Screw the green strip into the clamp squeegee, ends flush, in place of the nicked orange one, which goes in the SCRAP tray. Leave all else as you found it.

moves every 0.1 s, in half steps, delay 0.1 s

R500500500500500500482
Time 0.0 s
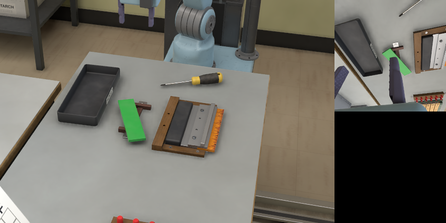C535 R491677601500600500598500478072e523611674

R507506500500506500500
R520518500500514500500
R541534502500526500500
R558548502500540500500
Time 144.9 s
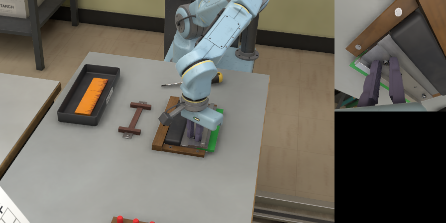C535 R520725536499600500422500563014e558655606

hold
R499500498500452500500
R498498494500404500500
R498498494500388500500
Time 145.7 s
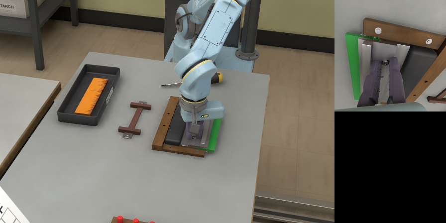C535 R520724534500600500409499458014e546649608

R505500494500388500500
R505500496500388500500
R506500498500386500500
R507498500500386500500
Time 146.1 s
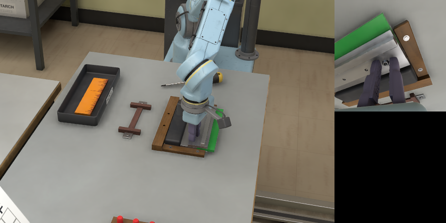C535 R521725533500600499462499407014e540647609

R507500500500386500500
R507502502500384500500
R505500504501386502500
R505498504501388502500
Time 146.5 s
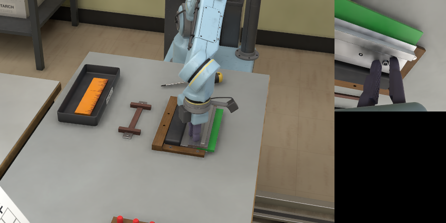C535 R523725533500600500547499412014e533645610

R505500506500386500500
R503500508500386500500
R500500507500388500500
R499502506500390500500
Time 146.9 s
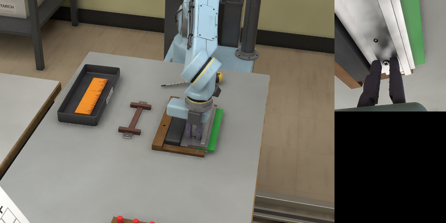C535 R524724535500600500598500479014e526643611

R498500507500390500500
R498498507500390500500
R496500505500394500500
R495500504500392500500
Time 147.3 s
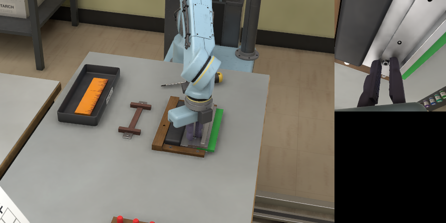C535 R523724536500600500581500558014e520643612

R495500504500390500500
R494500502500392500500
R493502500500392500500
R493502500500394500500
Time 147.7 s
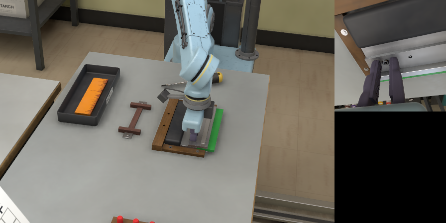C535 R522724537500600500512500599014e513643612

R494500499500396500500
R495500496500396500500
R494500495500396500500
R496500495502408499500
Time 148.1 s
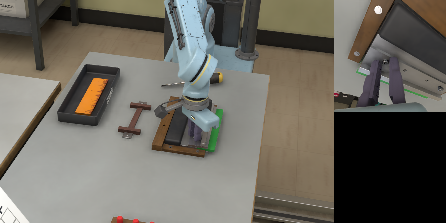C535 R521725536500600500438500578014e507645612

R500500497502448499500
R503500498500484500494
hold
hold
